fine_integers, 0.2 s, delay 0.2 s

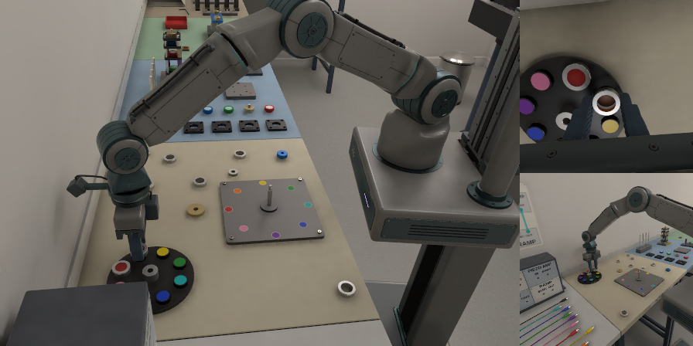R 634 298 887, 0 0 -100, 17 -98 0, 32. Base. Camera 415 879 1490, 0 -81 -58, -100 -3 5
63388,29850,88685,-31263,-2740,48,3194,0,0,0

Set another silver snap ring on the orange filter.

63384,29881,87691,-31254,-2737,30,4195,3,0,0
